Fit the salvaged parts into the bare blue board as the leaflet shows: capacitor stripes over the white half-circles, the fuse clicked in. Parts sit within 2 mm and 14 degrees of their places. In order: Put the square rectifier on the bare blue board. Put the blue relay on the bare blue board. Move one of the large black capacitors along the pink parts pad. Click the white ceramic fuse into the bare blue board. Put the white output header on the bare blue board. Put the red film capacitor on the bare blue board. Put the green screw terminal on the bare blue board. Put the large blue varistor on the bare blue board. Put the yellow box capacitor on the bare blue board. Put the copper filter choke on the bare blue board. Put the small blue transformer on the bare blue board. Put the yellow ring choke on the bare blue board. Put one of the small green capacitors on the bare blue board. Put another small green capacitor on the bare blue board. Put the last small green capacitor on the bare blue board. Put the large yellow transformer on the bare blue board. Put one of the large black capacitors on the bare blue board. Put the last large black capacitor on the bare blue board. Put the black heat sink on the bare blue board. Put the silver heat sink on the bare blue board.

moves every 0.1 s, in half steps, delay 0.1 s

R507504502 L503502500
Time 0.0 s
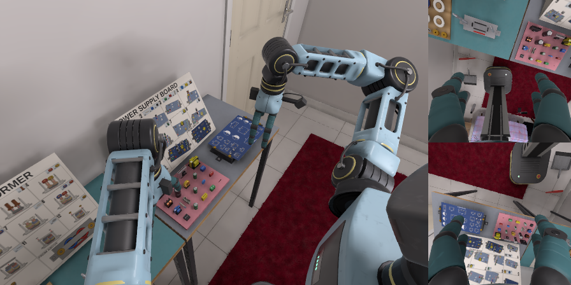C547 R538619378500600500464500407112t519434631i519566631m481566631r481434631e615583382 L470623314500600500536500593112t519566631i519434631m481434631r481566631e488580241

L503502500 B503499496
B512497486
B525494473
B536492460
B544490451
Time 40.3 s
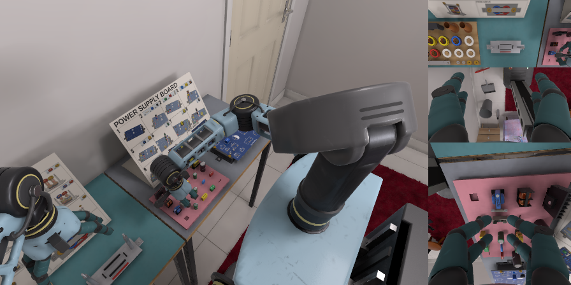C547 R477689359515597519424500564024t518480631i519520631m481520631r481480631e528622395 L433623290500600500561500579112t519566631i519434631m481434631r481566631e444593219

R503526500
R503518500
hold
hold
hold
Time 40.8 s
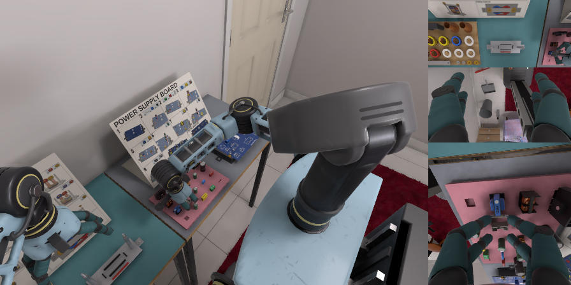C547 R477693359516597519424499565024t518480631i519520631m481520631r481480631e528624395 L433623291500600500561500579112t519566631i519434631m481434631r481566631e444593219

Rt500505500i500496500m500494500r500505500
hold
Rt500505500i500496500m500494500r500505500
Rt500505500i500496500m500494500r500505500
Rt500505500i500496500m500495500r500505500
Rt500504500i500496500r500505500
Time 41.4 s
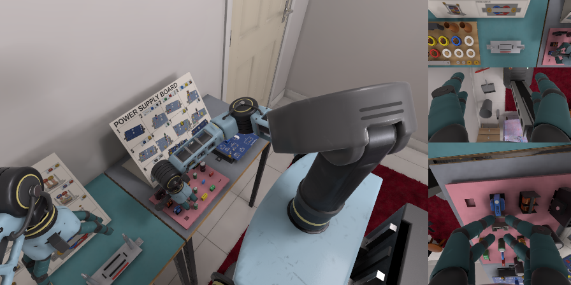C547 R477693359515597519424499565014t518486631i519516631m481514631r481485631e528624395 L433623291500600500561500579112t519566631i519434631m481434631r481566631e444593219

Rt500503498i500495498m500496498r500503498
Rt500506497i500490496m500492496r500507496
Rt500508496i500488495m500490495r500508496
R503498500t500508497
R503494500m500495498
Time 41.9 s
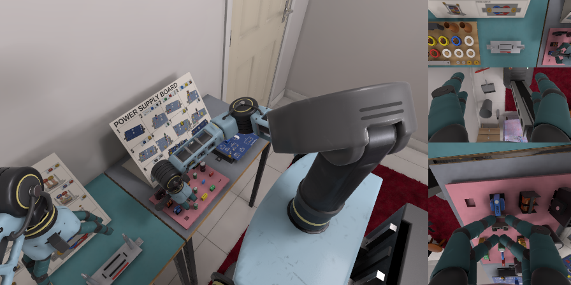C547 R477693359515597519424499565014t518486631i519516631m481506629r481492629e528624395 L433623291500600500561500579112t519566631i519434631m481434631r481566631e444593219

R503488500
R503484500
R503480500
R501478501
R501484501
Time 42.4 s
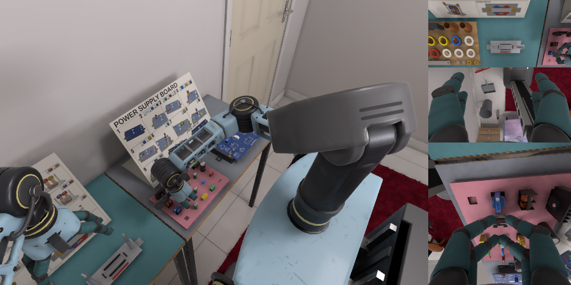C547 R477691359515597519424499565014t518487631i519516631m481505629r481493629e528623395 L433623291500600500561500579112t519566631i519434631m481434631r481566631e444593219

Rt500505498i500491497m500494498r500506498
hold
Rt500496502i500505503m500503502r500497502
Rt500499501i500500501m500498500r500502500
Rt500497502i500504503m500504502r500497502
